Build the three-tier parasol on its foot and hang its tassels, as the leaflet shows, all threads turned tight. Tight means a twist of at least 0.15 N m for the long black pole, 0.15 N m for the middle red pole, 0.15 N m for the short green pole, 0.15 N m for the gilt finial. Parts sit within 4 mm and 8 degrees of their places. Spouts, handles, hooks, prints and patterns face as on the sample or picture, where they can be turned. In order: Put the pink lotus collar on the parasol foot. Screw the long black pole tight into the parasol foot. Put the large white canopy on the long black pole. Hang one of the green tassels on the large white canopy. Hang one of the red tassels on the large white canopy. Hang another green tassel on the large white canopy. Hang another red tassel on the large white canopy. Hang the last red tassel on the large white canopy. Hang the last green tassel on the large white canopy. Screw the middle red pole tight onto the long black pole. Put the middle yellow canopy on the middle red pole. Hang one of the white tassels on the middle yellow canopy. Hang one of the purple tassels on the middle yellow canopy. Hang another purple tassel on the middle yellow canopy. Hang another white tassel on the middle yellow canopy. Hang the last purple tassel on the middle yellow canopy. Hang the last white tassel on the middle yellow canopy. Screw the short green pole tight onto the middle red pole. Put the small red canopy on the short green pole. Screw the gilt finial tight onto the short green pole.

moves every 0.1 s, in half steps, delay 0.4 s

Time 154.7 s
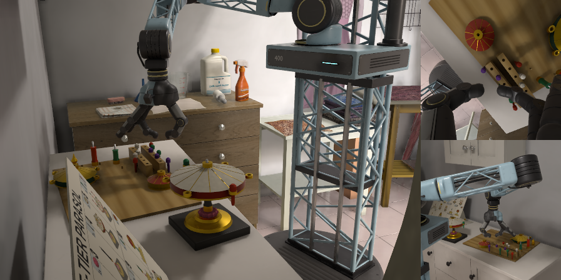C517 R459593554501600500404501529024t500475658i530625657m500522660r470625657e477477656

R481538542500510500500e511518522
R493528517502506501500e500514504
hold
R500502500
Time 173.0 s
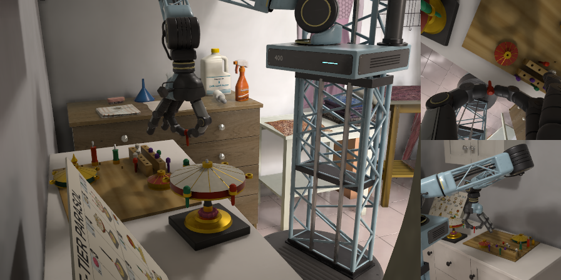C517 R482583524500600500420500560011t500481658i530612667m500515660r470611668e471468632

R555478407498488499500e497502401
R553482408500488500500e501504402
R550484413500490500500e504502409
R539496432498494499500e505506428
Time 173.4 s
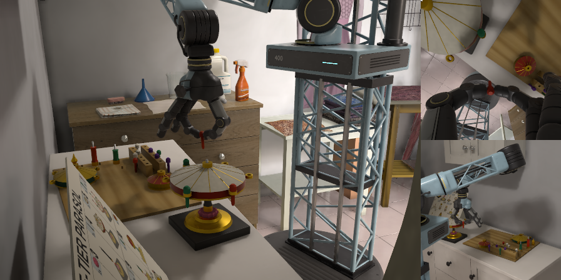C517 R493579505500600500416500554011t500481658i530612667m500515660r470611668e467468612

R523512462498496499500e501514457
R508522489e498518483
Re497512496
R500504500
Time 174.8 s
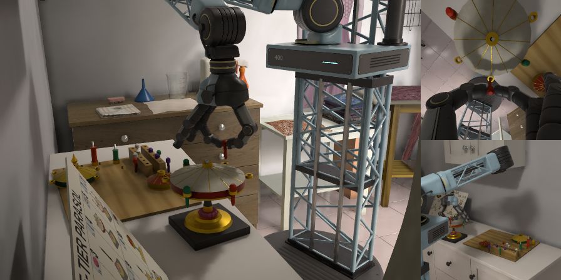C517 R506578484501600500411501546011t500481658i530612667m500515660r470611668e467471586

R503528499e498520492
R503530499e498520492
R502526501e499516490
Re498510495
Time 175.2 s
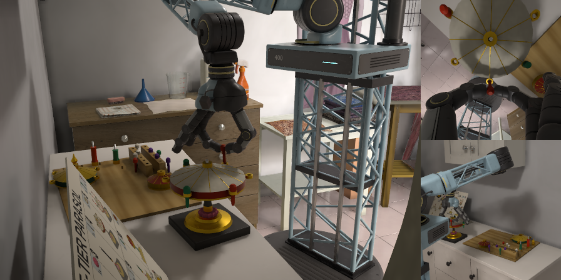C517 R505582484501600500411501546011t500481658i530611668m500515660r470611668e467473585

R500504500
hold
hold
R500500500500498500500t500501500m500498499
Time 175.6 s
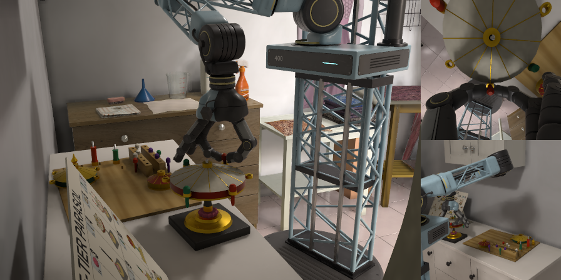C517 R505587483501600500411501546011t500481658i530611668m500515660r470611668e466476584

Rt500500499m500499500
Rt500499500m500501500
Rt500499500
Rt500499500m500501500
Rt500498500m500502500
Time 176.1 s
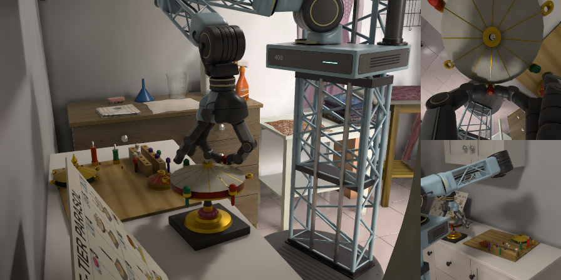C517 R505588483501600500411501545011t500481658i530611668m500515660r470611668e466477584

Rt500495500i500501499m500505500r500501499
Ri500507495m500505500r500507495
Rt500498500i500510492r500510492
Ri500510492r500509492
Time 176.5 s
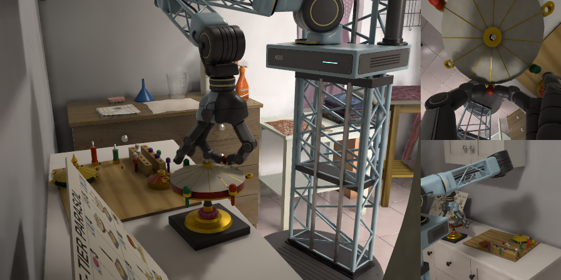C517 R505588483501600500411501545013t500480658i530611668m500516660r470611668e466477584

R502492501i500507494r500507494
R502476501i500505496
R486460513500504500500e503476524
R462456536500506500500e502472551
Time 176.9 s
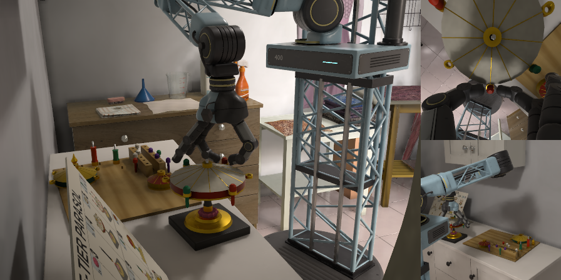C517 R505588483501600500411501545022t500476658i530616664m500521660r470617663e466477584

R438470560500510500500e498478579
R423496574500512500500e496492591
R418518579500512500500e496506596
R417530582500512500500e500510589
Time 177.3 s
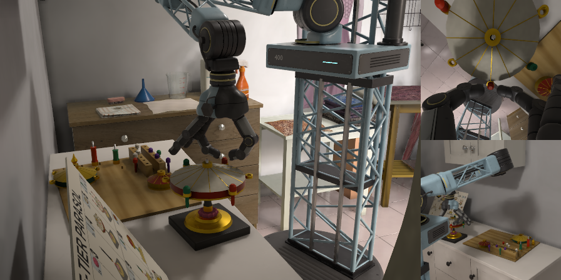C517 R505584484501600500411501546023t500476658i530625657m500522660r470624657e467474586

R417530582502512501500e501512585
R417530582502512501500e504512584
R417530580500512500500e507512579
R417532580500514500500e509512575
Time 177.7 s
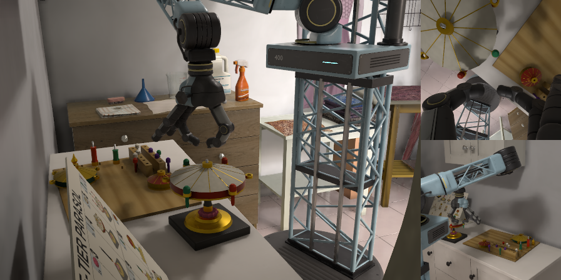C517 R491582497501600500415501552023t500476658i530625657m500522660r470624657e466472603

R417530580501514503500e510514574
R417530580501512503500e512516570
R417530582500512500500e514516567
R415530581500512500500e514518562
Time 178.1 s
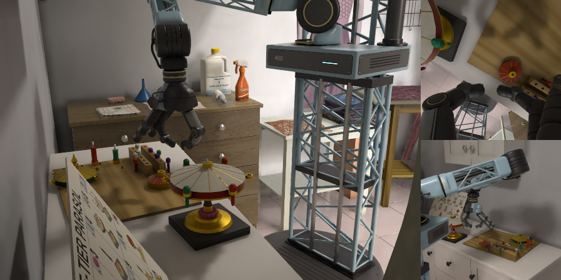C517 R474588514501600500420501559023t500476658i530625657m500522660r470624657e467474621

R418530579502512501500e513518555
R425528575501512503500e513518548
R441530559501510503500e509518537
R462532536499506502500
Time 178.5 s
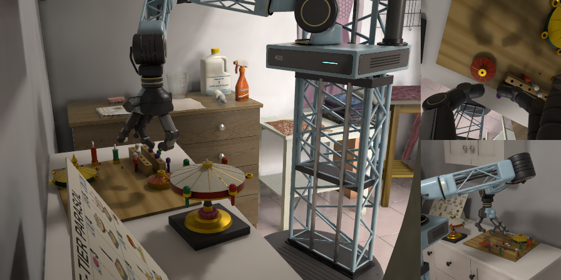C517 R457594531501600500425501566023t500476658i530625657m500522660r470624657e469478636

R485530515500504500500
R496516503
hold
hold
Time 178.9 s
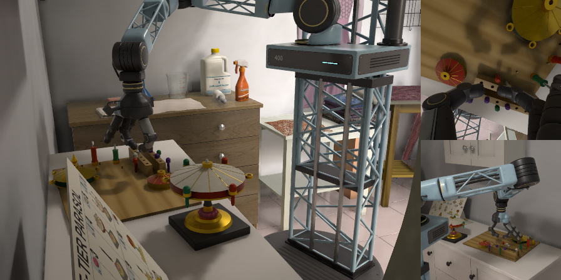C517 R442600546501600500431501572023t500476658i530625657m500522660r470624657e472482646

hold
hold
hold
hold
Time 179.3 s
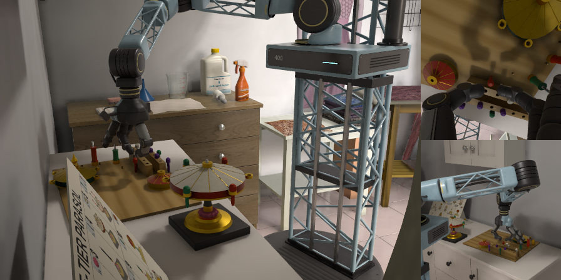C517 R440604547501600500432501573023t500476658i530625657m500522660r470624657e471484646

R497512501
R497524501
R497530501
R500526500e496520498
R500516500
hold
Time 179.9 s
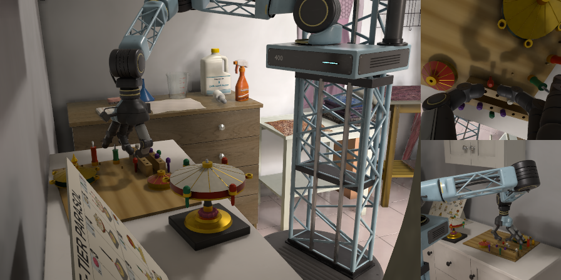C517 R440605548501600500432501573023t500476658i530625657m500522660r470624657e471484646

R500500500
hold
hold
hold
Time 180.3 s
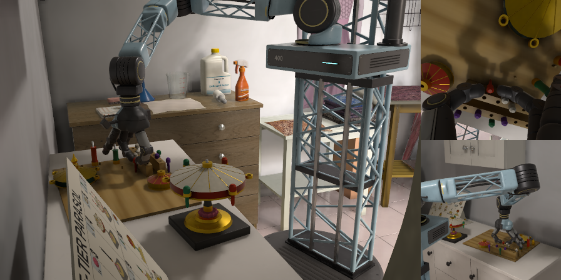C517 R439610548501600500432501573023t500476658i530625657m500522660r470624657e471488645

R500502500
R500504500
R500500500
hold
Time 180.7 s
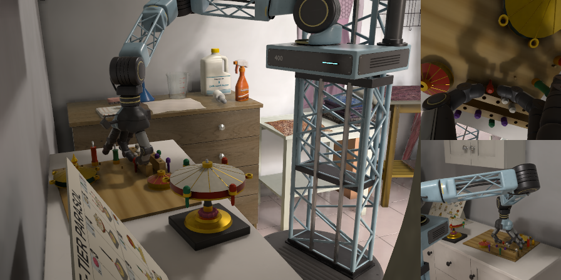C517 R439610548501600500432501573022t500476658i530625657m500522660r470624657e471488645

Rt500499501
hold
hold
hold
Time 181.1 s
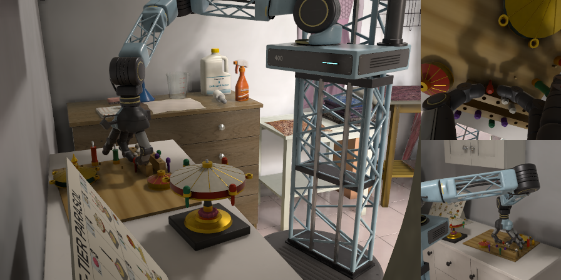C517 R439610548501600500432501573022t500476657i530625657m500522660r470624657e471488645

Rt500500501m500499500
Rt500504500m500496500
Rt500505500m500495500
Rt500505500m500495500
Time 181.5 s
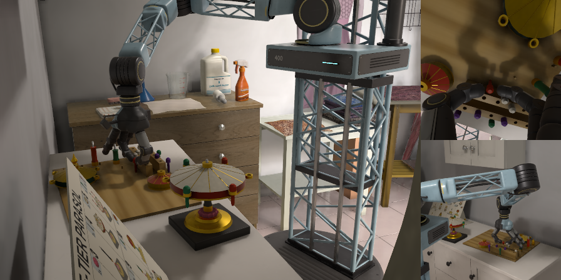C517 R439610548501600500432501573023t500476658i530625657m500522660r470624657e471488645

Rt500504500m500495500
Rt500503500m500495500
Rt500499500m500499499
Rt500500498i500498502m500496497r500496503
Rt500501498i500494505r500493506
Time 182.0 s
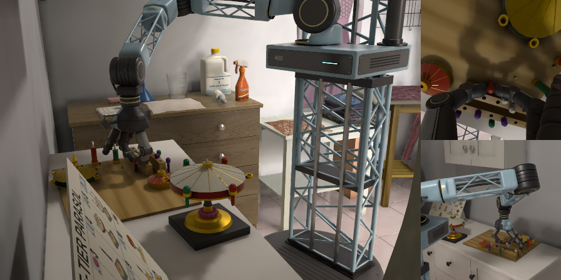C517 R439610548501600500432501573013t500480658i530625657m500517660r470624657e471488645

Rt500503498i500493506m500496498r500492506
Rt500503499i500493505r500492506
Ri500494505r500492506
Ri500494504r500492505
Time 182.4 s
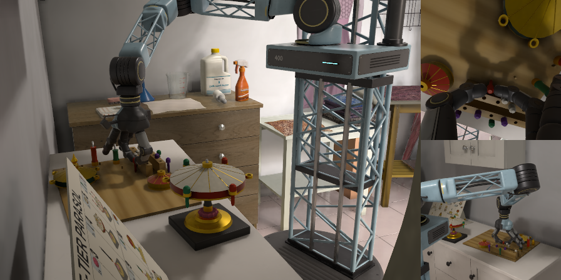C517 R439610548501600500432501573011t500480658i530623658m500515660r470622659e471488645

Ri500494504r500493504
Ri500497502r500495503
R500498500i500496502
R500488500
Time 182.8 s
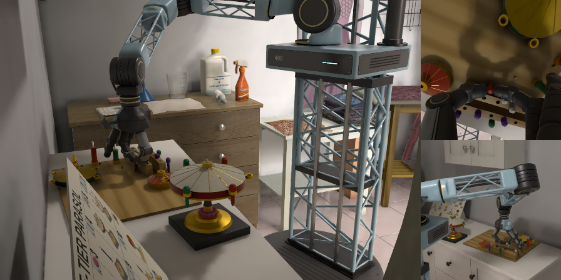C517 R439610548501600500432501573010t500481657i530615665m500515660r470612667e471488645

R500460500
R503434495500494500500i500497502e509458505
R511426476500476500500e504464493
R519438453500458500500e496476475
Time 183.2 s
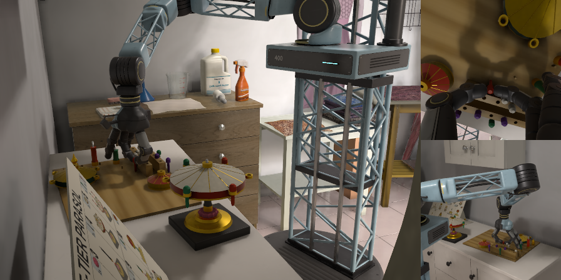C517 R439610548501600500432501573010t500481657i530609669m500515660r470606670e471488645

R526456428500444500500e487482449
R531468414502436501500e482492438
R535474410500432500500e480502432
R535476410500430500500e481504430
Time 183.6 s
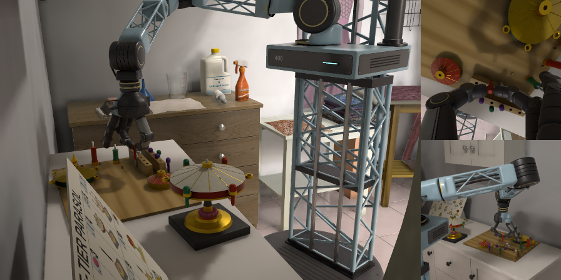C517 R441598545500600500425500566010t500481657i530605671m500515660r470606671e472481646

R534476412500428500500e483506431
R535476410500428500500e485506428
R535476410500428500500e486508429
R535476410500428500500e488508425
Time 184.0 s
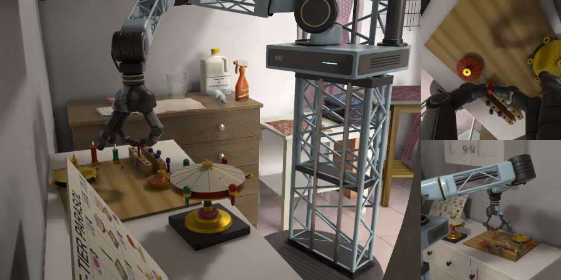C517 R447591528500600500404500526010t500481657i530605671m500515660r470606671e469479635

R534476409500428500500e491506425
R535476410500428500500e494506424
R534476412500428500500e496508420
R535476410500428500500e498508419
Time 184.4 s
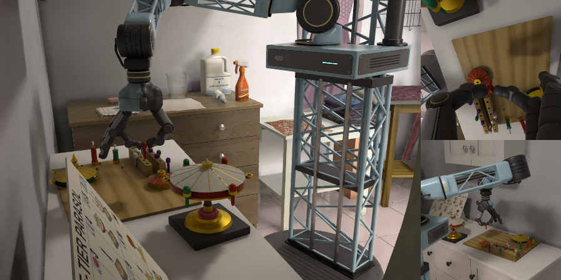C517 R455585507500600501405500469010t500481657i530605671m500515660r470606671e465480616

R534476409499428502500e501506419
R535476410501430503500e506500414
R535474410502430505500e509498412
R534476412502432508500e513496414
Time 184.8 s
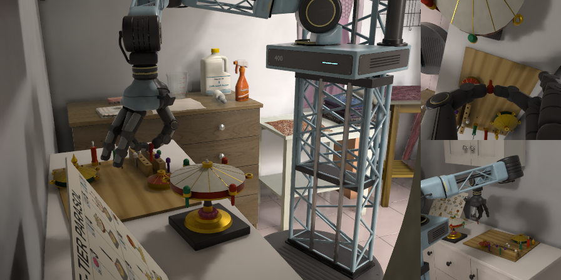C517 R461581491500600501428501431010t500481657i530605671m500515660r470606671e464481604

R533480418501438507500e514500421
R527488430500450504500e512504436
R518506455499464497500e505518466
R506520481498478492500
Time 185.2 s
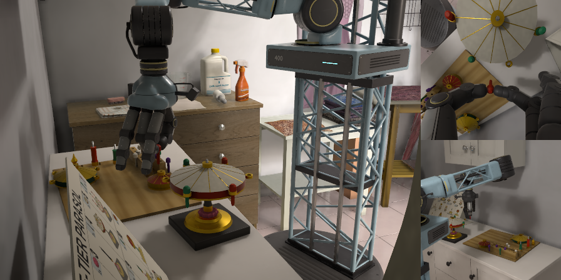C517 R468576473498600502470501405010t500481657i530605671m500515660r470606671e465482587

R499518497498490495500
R499508502
R503500499
hold
